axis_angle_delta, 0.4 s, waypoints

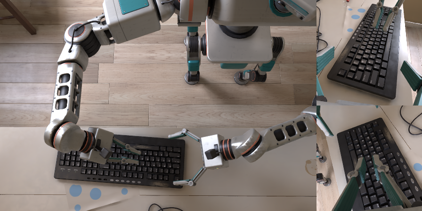R 689 -458 77, 17 69 -71, 97 -24 0, 18. L 699 -327 75, 14 -86 -49, -99 -10 -10, 140. Camera 749 -370 1047, -24 -1 -97, -1 100 -1

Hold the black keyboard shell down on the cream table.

right position: 0.0 0.0 -1.0; rotation: -0.81 0.57 -0.16 0.4
left position: 1.1 -3.4 -2.0; rotation: -0.51 0.33 0.79 12.5
